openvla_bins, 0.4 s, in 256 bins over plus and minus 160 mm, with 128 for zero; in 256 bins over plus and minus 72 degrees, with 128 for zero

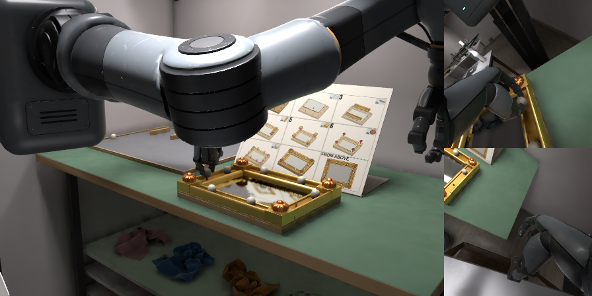R 289 16 614, -35 94 -3, 71 29 65, 28, tips 17 16 108, 27 77 109, 6 44 74, -13 40 66. L -37 53 1127, -2 97 24, 54 -19 82, 5, tips 17 -32 123, 25 -61 124, 6 -45 63, -13 -42 57. Base. Camera 393, 1 -97 -25

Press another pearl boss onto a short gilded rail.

128 128 128 128 128 128 75 128 128 128 128 128 128 128 128 128 128 128 128 128 132 129 129 129 128 0 128 128 128 128 128 128 128 128 128 128 128 128 128 128 128
